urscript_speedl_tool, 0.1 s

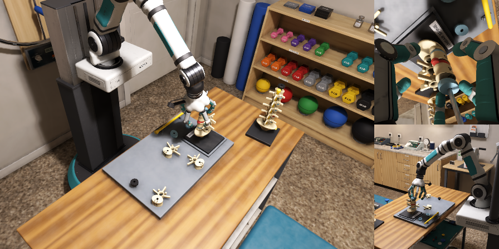R 109 744 861, 20 95 25, 61 -32 72, 84, tips 0 -51 147, 48 -15 147, 24 44 145, -23 44 146, -50 -16 147. Base. Camera 921, 6 68 73, 100 -8 0

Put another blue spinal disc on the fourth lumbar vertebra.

speedl(in_tool([0.001, -0.025, -0.016, 0.00, 0.00, 0.00]), a=5)
rq_move(77)
set_thumb([0.000, -0.023, 0.000])
set_index([0.020, -0.007, 0.000])
set_middle([0.035, 0.003, 0.007])
set_ring([-0.037, 0.008, 0.002])
set_little([-0.014, -0.003, 0.001])
set_base([0.000, 0.000, 0.00])
